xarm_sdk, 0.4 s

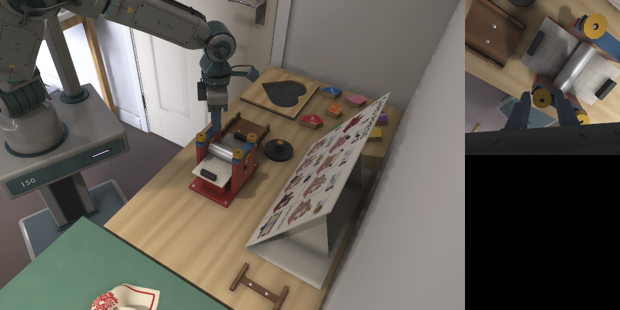R 372 399 158, 0 -1 -100, 88 -48 0, 34. Base. Camera 963 11 753, -56 42 -71, 58 82 3
arm.set_servo_cartesian([372.5, 399.0, 158.4, 179.9, 0.6, 61.2])
arm.set_gripper_position(262)
base.move(0.0, 0.0, 0.0)

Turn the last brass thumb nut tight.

arm.set_servo_cartesian([372.5, 398.2, 158.3, 179.9, 0.5, 60.8])
arm.set_gripper_position(0)
